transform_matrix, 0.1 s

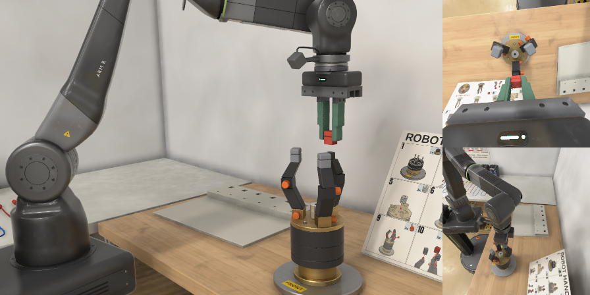R 446 -409 297, -1 0 -100, 17 99 0, 21. Base. Camera -394 -896 466, 72 67 -19, 67 -74 -4
matrix: -0.985 0.171 -0.014 0.446 0.171 0.985 0.000 -0.409 0.014 -0.002 -1.000 0.297; gripper: 0.021
base: 0.000 0.000 0.000

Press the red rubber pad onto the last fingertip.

matrix: -0.985 0.169 -0.013 0.446 0.169 0.986 -0.002 -0.411 0.013 -0.004 -1.000 0.295; gripper: 0.000
